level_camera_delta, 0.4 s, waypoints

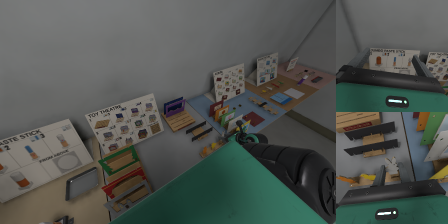R 363 647 402, -33 75 58, 87 0 49, 33. L -655 247 19, -39 29 88, 92 5 39, 110. Base. Head -30 46. Camera 730, 0 72 70, 100 0 0

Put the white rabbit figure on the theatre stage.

R443468555505501503496 L500500500 B500500500
